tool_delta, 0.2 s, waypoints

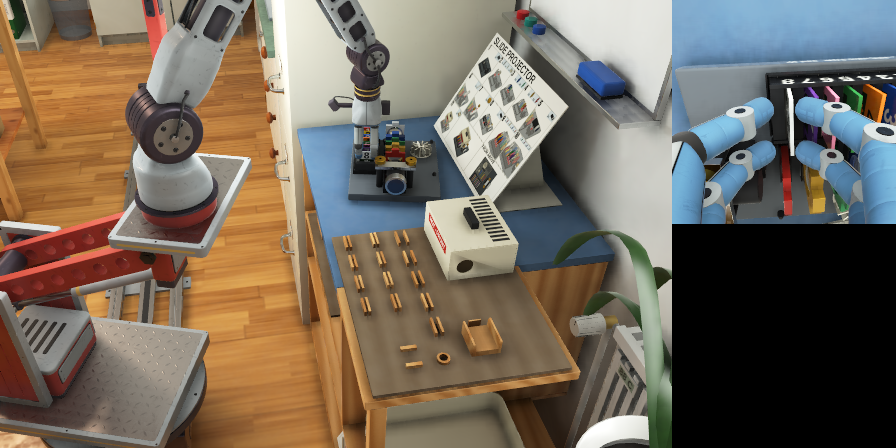R 66 840 1393, 1 100 4, 8 -4 100, 15, tips 19 -14 146, 18 16 145, -18 16 146, -18 -15 147. Base. Camera 924, -1 61 79, 100 1 0

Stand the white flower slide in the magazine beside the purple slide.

R500499494500500500506t500500500i500506502m500504501r500500500 B500500500
